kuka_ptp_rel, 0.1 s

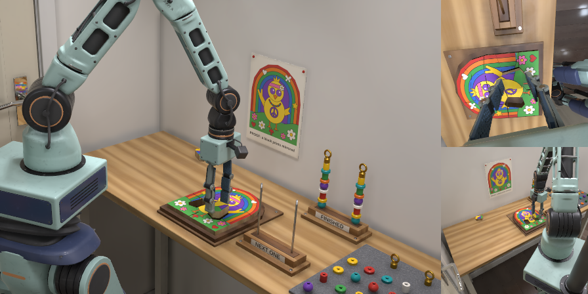R joints 63 31 9 122 -9 28 -121, 261 -332 74, 0 1 -100, -96 28 0, 53. Torso joints 382. Base. Camera -1116 -807 848, 87 30 -39, 34 -94 4

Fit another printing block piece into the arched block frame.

PTP_REL {A1 -0.14, A2 0.57, A3 -0.15, A4 -0.06, A5 -0.14, A6 -0.52, A7 0.13}
GRIP(47.8)
